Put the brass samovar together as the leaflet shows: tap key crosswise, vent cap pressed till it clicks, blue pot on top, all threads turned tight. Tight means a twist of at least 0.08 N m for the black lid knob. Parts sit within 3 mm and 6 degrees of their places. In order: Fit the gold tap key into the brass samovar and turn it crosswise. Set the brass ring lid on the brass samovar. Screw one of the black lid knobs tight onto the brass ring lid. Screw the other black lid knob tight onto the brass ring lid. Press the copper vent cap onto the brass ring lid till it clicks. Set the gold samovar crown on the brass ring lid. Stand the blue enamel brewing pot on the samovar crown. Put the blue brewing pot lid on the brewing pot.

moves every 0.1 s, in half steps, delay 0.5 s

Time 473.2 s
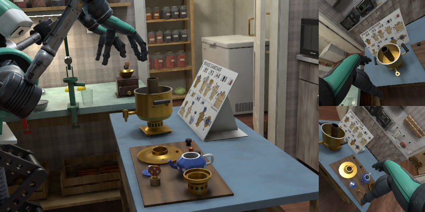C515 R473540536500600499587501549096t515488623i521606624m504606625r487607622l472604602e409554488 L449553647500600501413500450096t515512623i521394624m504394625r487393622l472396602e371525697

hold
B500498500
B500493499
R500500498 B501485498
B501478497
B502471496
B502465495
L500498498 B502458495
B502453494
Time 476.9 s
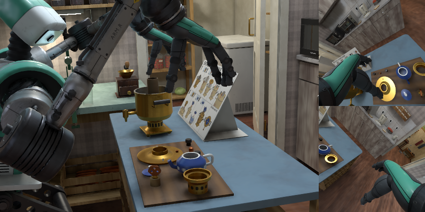C515 R519540436500600500591501541096t515488623i521606624m504606625r487607622l472604602e450554394 L505553548500600501409500459096t515512623i521394624m504394625r487393622l472396602e432525605

E529489
E561478
E588468
E597465
E584469
E553480
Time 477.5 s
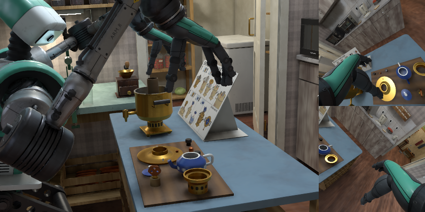C515 R519540436500600499591501541096t515488623i521606624m504606625r487607622l472604602e450554394 L505553548500600501409500459096t515512623i521394624m504394625r487393622l472396602e432525605

hold
hold
hold
hold
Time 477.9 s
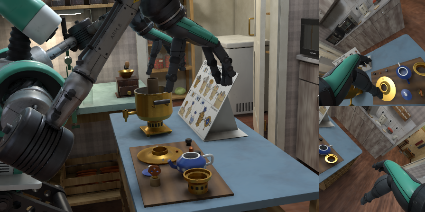C515 R519540436500600499591501541096t515488623i521606624m504606625r487607622l472604602e450554394 L505553548500600501409500459096t515512623i521394624m504394625r487393622l472396602e432525605

hold
hold
hold
Lr500502501
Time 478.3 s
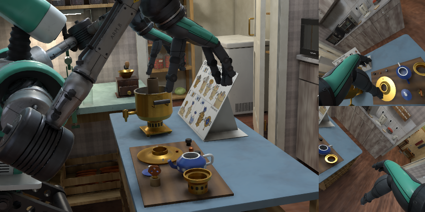C515 R519540436500600499591501541096t515488623i521606624m504606625r487607622l472604602e450554394 L505553548500600501409500459096t515512623i521394624m504394625r487393622l472396602e432525605

Li501500500m501500500r500525500l501510505
Li502500500m502500500r501555484l504540505
Li502500500r502559458l507562483
Lr502537446l506551456
Lr501512463l503523457
Lr501501485l500502474
Lr500500496l500500494
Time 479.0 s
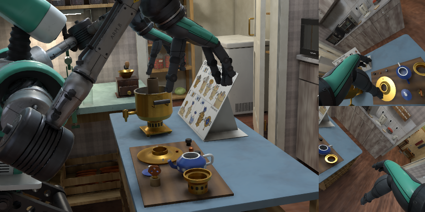C515 R519540436500600499591501541096t515488623i521606624m504606625r487607622l472604602e450554394 L505553548500600501409500459096t515512623i522395624m505394625r488423620l473411609e432525605

L498500499500502500500t500497501i501506501m500503500r500500498l500500496
L497506496500508500500t500491501i501512501m500509500r500500499
L497514494500516500500t500489501i500514501m500512500
L495522488500524500500t500489500i500512500m500512500
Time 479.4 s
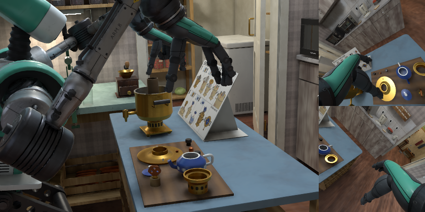C515 R519540436500600499591501541096t515488623i521606624m504606625r487607622l472604602e450554394 L505553548500600501409500458096t515512623i523394624m506394625r490460568l479461563e432525605

L492528485500532500500t500488500i500511500m500512500
L493532483500536500500t500487500i500511500m500512500
L493534483498536499500t500486500i500511500m500512500
L491534482498538499500t500488500i500512500m500512500
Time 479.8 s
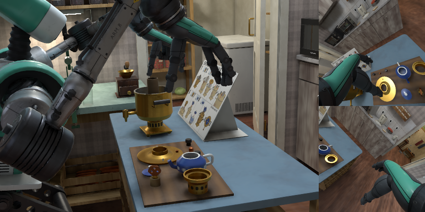C515 R519540436500600499591501541096t515488623i521606624m504606625r487607622l472604602e450554394 L505554548500600501407500464085t515504624i524406626m506402625r490460566l478461560e432526607

L491534482500538500500t500490500i500512500m500512500
L491536482500538500500t500491500i500506500m500512500e493526517
L491536482500538500500t500492500i500504500m500505500e491522518
L490534484500538500500t500497500i500502500m500504500e495528513
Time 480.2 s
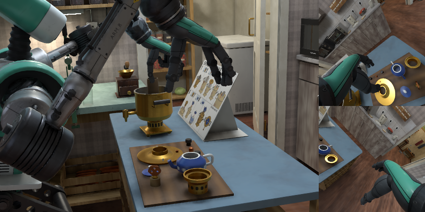C515 R519540436500600500591501541096t515488623i521606624m504606625r487607622l472604602e450554394 L503561544500600501401500488055t515489624i524420626m506417625r490460566l478461560e431532611

L491534482500538500500t500497500e495530513
L493534483498538499500t500496499i500503499m500504499r500500499
L493534483498538499500t500498500i500501500m501500500r500499500
L491536482500538500500r500500501
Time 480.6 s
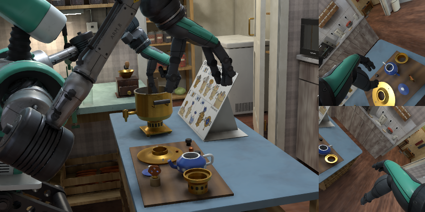C515 R519540436500600499591501541096t515488623i521606624m504606625r487607622l472604602e450554394 L501569540500600501401500517031t515477624i524431626m506431625r490460566l478461560e430538614

L491536482500538500500i500499500r500500501
L492534480500538500500
L491534482500538500500
L491534482500538500500
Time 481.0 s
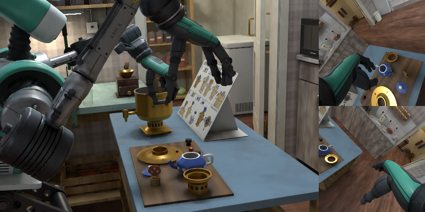C515 R519540436500600499591501541096t515488623i521606624m504606625r487607622l472604602e450554394 L500576536500600501410500544024t515473624i524434625m506434625r490460566l478461560e429544616

L491534482499538502500
L491534482498538499500
L491536482498536499500
L491536482500538500500
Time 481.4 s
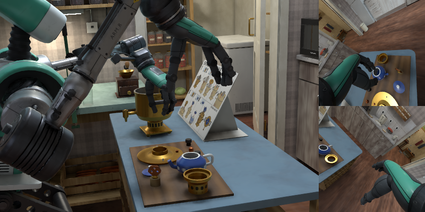C515 R519540436500600499591501541096t515488623i521606624m504606625r487607622l472604602e450554394 L498584532500600501426500567026t515474624i524433625m507432625r490460566l478461560e430551616

L491534482500538500500e513520484
L491534482500538500500
L491534482500538500500
L492536480500538500500
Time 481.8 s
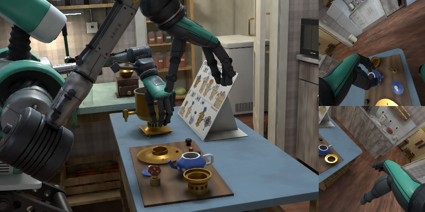C515 R519540436500600499591501541096t515488623i521606624m504606625r487607622l472604602e450554394 L496591528500600500448500585026t515474624i524433625m507432625r490460566l478461560e432557614

L492536480500538500500
L490534481500538500500
L491532482500536500500
L493532483500534500500
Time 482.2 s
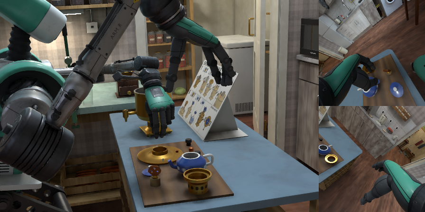C515 R519540436500600499591501541096t515488623i521606624m504606625r487607622l472604602e450554394 L494599524500600500474500596026t515474624i524433625m507432625r490460566l478461560e435562610

L492528485500530500500
L492520489500524500500
L495512493500516500500
L499506497
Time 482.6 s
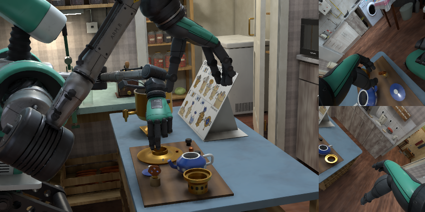C515 R519540436500600499591501541096t515488623i521606624m504606625r487607622l472604602e450554394 L492606520500600500501500600026t515474624i524433625m507432625r490460566l478461560e438568605

hold
L500500500
hold
hold
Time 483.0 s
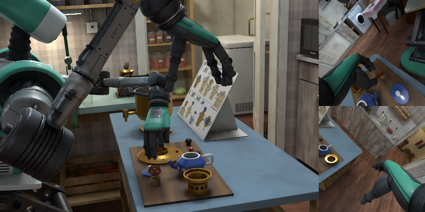C515 R519540436500600499591501541096t515488623i521606624m504606625r487607622l472604602e450554394 L491611518500600500519500598026t515474624i524433625m507432625r490460566l478461560e440570600

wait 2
L499514497500498500500
L500528496e498506499
L500538496500498500500
L500538496500498500500
L499536497
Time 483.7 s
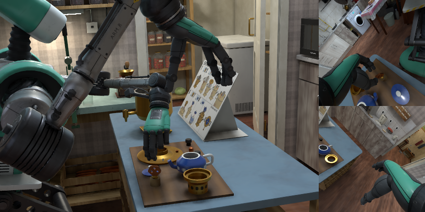C515 R519540436500600499591501541096t515488623i521606624m504606625r487607622l472604602e450554394 L491611517500600500520500598026t515474624i524433625m507432625r490460566l478461560e441570600

L498528499
L500514500
L500504500
hold
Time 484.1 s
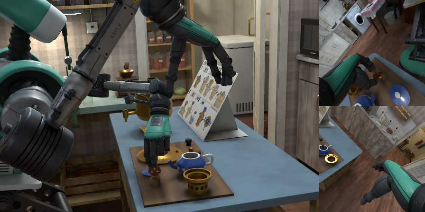C515 R519540436500600499591501541096t515488623i521606624m504606625r487607622l472604602e450554394 L491618517500600500518500598026t515474624i524433625m507432625r490460566l478461560e440573599

hold
Lt500497500i500502500m500503500
Lt500495500i500504500m500505500
Lt500495500i500504500m500505500
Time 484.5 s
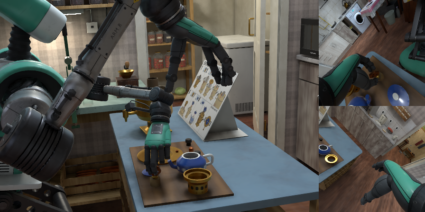C515 R519540436500600499591501541096t515488623i521606624m504606625r487607622l472604602e450554394 L491622516500600500518500598026t515474624i524433625m507432625r490460566l478461560e440575599

Lt500495500i500504500m500505500
Lt500496500i500504500m500505500
Lt500496500i500504500m500505500
Lt500496500i500505500m500506500
Lt500495500i500505500m500506500
Lt500495500i500505500m500506500
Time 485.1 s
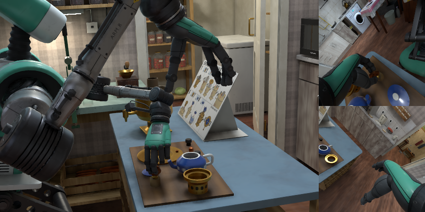C515 R519540436500600499591501541096t515488623i521606624m504606625r487607622l472604602e450554394 L491622516500600500518500598016t515468624i524437625m507438625r490460566l478461560e440575599

Lt499500500i500505500m499501500
Lt500498499i500501500m499502499
Lt500491497i499503498m499505497r500500499
Lt501484495i498504498m500507497r500500497l501499497
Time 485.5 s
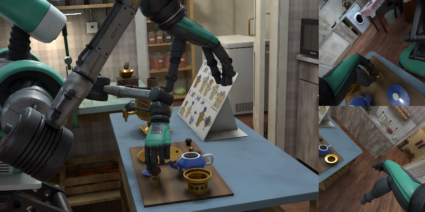C515 R519540436500600499591501541096t515488623i521606624m504606625r487607622l472604602e450554394 L491622516500600500518500598005t515464625i524443625m507445626r490460566l478461560e440575599

Lt502482493i498507497m499509495
Lm499509496r500500497
Lt501484494r500500497l501499498
Lr500500497l501499498
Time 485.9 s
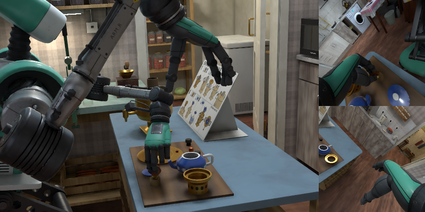C515 R519540436500600499591501541096t515488623i521606624m504606625r487607622l472604602e450554394 L491622516500600500518500598003t515463625i524445625m506446626r490460566l478461560e440575599

Lr500500497l500500498
Lr500500497l500500498
L500496500
L500480500r500499497l500499498
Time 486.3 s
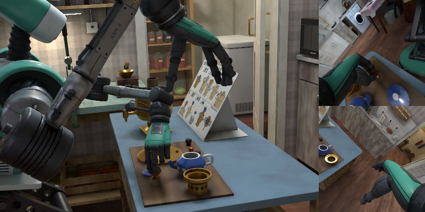C515 R519540436500600499591501541096t515488623i521606624m504606625r487607622l472604602e450554394 L491622516500600500518500598001t515461624i523445625m506446626r490460562l479460556e440575599

L499458502
L498436508500496500500
L494426520500490500500r500499499l500499499e495464527
L490442545500478500500e476468551
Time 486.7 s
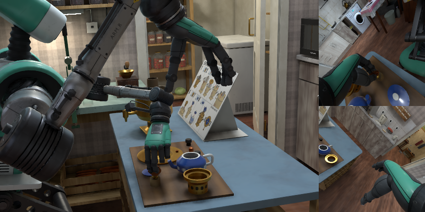C515 R519540436500600499591501541096t515488623i521606624m504606625r487607622l472604602e450554394 L491622516500600500518500598001t515462624i523445625m506446626r490460559l479460553e440575599

L484466569500468500500e454482571
L481480580500464500500r499499499l500500499e443490574
L478484581500462500500e435492572
L481486580500462500500e432488566
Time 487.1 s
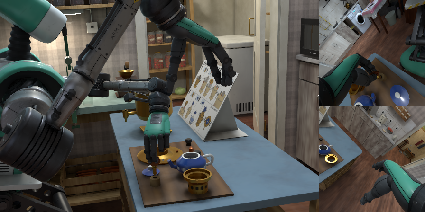C515 R519540436500600500591501541096t515488623i521606624m504606625r487607622l472604602e450554394 L491610518500600500515500599001t515462624i523445625m506446626r490459557l478459552e440570602

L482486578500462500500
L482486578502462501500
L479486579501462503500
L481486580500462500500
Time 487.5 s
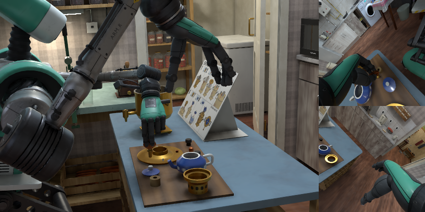C515 R519540436500600500591501541096t515488623i521606624m504606625r487607622l472604602e450554394 L487605534501600500489500599001t515462624i523445625m506446626r490458556l478458551e428567617

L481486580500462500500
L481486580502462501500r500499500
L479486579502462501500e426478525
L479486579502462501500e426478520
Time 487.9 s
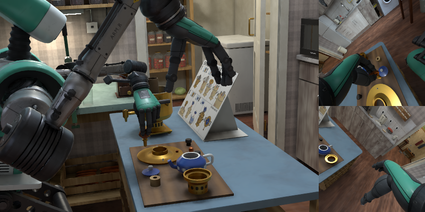C515 R519540436500600500591501541096t515488623i521606624m504606625r487607622l472604602e450554394 L483602550500600500462500592001t515462624i523445625m506446626r490458556l478458551e412564628

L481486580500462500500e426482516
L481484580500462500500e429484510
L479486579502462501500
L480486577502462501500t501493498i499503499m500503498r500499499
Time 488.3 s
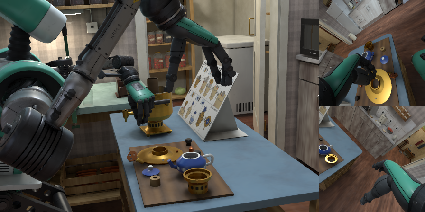C515 R519540436500600500591501541096t515488623i521606624m504606625r487607622l472604602e450554394 L479599567501600500437500578000t516456622i523447624m506450624r490457556l478458551e396561635

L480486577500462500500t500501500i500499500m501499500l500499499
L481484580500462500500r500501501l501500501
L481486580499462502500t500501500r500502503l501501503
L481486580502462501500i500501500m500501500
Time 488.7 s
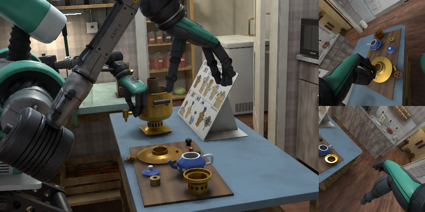C515 R519540436500600500591500541096t515488623i521606624m504606625r487607622l472604602e450554394 L474595586501600500416500554000t516456622i523447624m506450624r490457556l478458551e380557637

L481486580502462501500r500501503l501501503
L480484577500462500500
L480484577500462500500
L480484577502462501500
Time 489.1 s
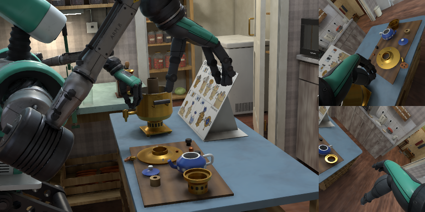C515 R519540436500600500591501541096t515488623i521606624m504606625r487607622l472604602e450554394 L470593601501600500405501532000t516457623i523446624m507449625r490457557l478458551e368555636

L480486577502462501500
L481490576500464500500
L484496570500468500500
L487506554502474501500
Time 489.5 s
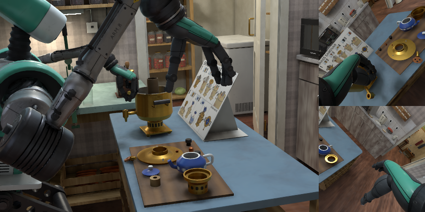C515 R519540436500600500591501541096t515488623i521606624m504606625r487607622l472604602e450554394 L466590618501600500400501504000t516458623i523446625m506449625r490458560l479459554e359553634

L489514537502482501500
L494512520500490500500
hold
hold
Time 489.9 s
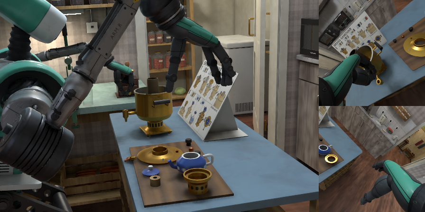C515 R519540436500600499591501541096t515488623i521606624m504606625r487607622l472604602e450554394 L462588634500600500403500477000t516458623i523446625m506449625r490458560l479459554e354552633

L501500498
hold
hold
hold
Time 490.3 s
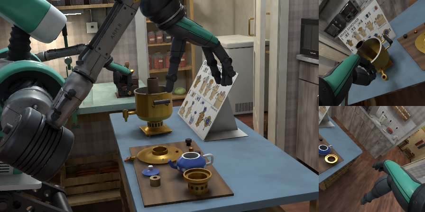C515 R519540436500600499591501541096t515488623i521606624m504606625r487607622l472604602e450554394 L461590639500600500405500469000t516458623i523446625m506449625r490458560l479459554e353552632

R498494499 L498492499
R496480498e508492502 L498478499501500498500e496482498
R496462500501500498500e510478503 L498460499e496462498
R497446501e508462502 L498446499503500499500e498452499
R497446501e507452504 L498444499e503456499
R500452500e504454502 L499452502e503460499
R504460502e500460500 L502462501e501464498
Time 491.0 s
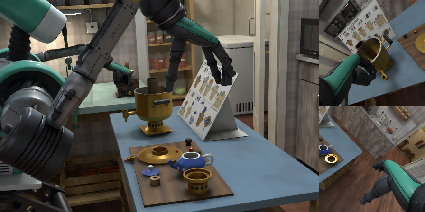C515 R519539436500600499591501541096t515488623i521606624m504606625r487607622l472604602e451553395 L461589639500600500405500469000t516458623i523446625m506449625r490458560l479459554e353551632

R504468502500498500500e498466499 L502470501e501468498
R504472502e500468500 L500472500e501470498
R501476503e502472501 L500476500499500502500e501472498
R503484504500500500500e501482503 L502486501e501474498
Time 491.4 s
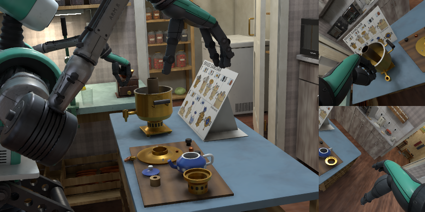C515 R518528436501600500591500541096t515488623i521606624m504606625r487607622l472604602e452544395 L461577639501600501405501469000t516458623i523446625m506449625r490458560l479459554e353541632

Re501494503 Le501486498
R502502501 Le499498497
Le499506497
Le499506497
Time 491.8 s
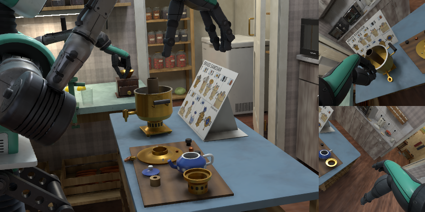C515 R519521436500600500591500541096t515488623i521606624m504606625r487607622l472604602e452537395 L461571639500600501405501469000t516458623i523446625m506449625r490458560l479459554e353535632

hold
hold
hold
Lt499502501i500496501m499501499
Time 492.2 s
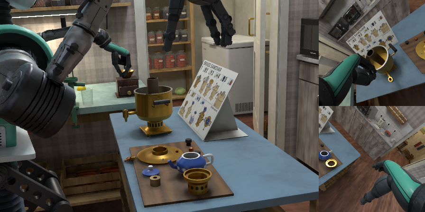C515 R519520436500600500591500541096t515488623i521606624m504606625r487607622l472604602e453537395 L461570639500600501405500469000t516458623i523446625m506449625r490458560l479459554e353533632

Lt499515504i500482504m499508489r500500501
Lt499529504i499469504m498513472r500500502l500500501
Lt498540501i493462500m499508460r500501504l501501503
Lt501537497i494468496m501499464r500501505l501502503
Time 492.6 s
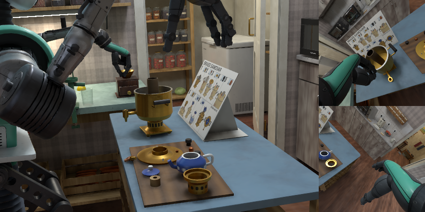C515 R519520436500600500591500541096t515488623i521606624m504606625r487607622l472604602e453536395 L461570639500600501405500469000t516458623i523446625m506449625r490458560l479459554e353534632

Lt500527496i495481496r500502503l500501504
Li497490497r500500502l500500502
Lt500506498m501499497r500500501
L500500500t500499500i498501500l500500501
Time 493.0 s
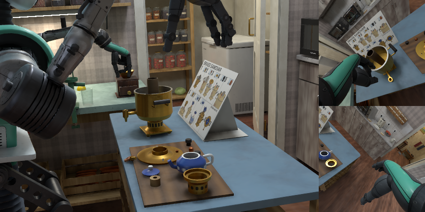C515 R519520436500600500591500541096t515488623i521606624m504606625r487607622l472604602e453536395 L461570639500600501405500469031t515485627i522415629m504462596r490459562l479460556e353534632

L500506491497498496500t500493501i499508501
L501516476495494493500t500488501i500512501
L502528458494490490500t500485501i500509500
L505540444491486486500t500488500i500505499
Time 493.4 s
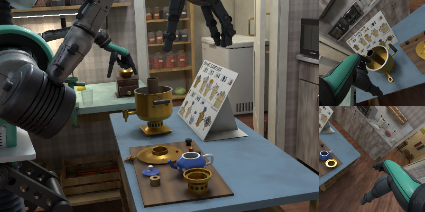C515 R519520436500600500591500541096t515488623i521606624m504606625r487607622l472604602e453536395 L461570639500600501405500469070t515511623i516396624m506457575r490460566l479461559e353534632

L506548433486482484500t500488500i500507499
L506554424482478482500t500488500i500510500
L506560420482478479500t500488500i500510500
L507560418482478479500t500490500i500511500
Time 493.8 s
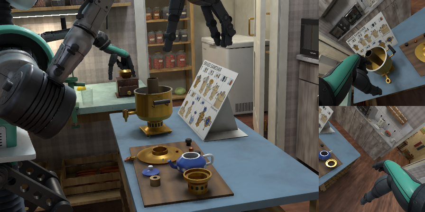C515 R519520436500600500591500541096t515488623i521606624m504606625r487607622l472604602e453536395 L462575633506600497407504464049t515497625i515409626m507457574r490460566l479461560e351533631

L506560420481480481500t500491500i500512500
L508562421480480483500t500492500i500512500
L508564421477480483500t500498499i500504499
L507564422477480483500t500501500i500502500
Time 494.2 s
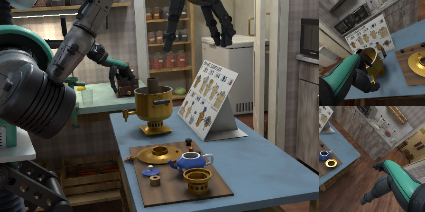C515 R519520436500600500591500541096t515488623i521606624m504606625r487607622l472604602e453536395 L463585618518598488414510451032t515485625i515419626m507457574r490460566l479461560e349533630

L507562422477480483500t501500500i500501500
L507562422477480483500t501494499i501508499r500500499l500500499
L507562422476480485500t500499500i500502500
L507564422476482485500t500499500i500501500r500500501e540578480
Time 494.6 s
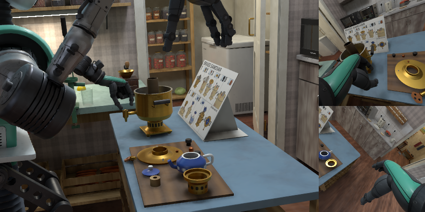C515 R519520436500600500591500541096t515488623i521606624m504606625r487607622l472604602e453536395 L465598601533592478423512437016t515475624i515432626m507457574r490460566l479461560e354540631

L506558429478484486500t500495499i500505499m500500499r500500499
L505550439481486490500t500499500i500499500m499500500r500500501l500500501
L504536454486490493500
L502526467489494494500
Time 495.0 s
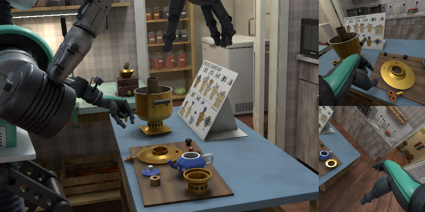C515 R519520436500600500591500541096t515488623i521606624m504606625r487607622l472604602e453536395 L467611583547583468435508425012t515473624i516436625m507457574r490460565l478461559e362554630

L500514482495496497500
L501506494
Ll501500500
Li499500500
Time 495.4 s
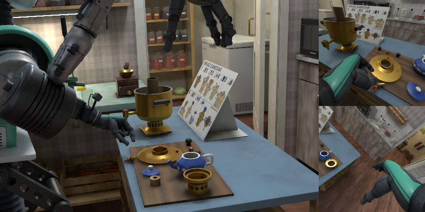C515 R519520436500600500591500541096t515488623i521606624m504606625r487607622l472604602e453536395 L469621570556574462443502418011t515472624i516435625m506457574r490460566l478461560e367568625

hold
hold
hold
L500502500498504499500i500501500
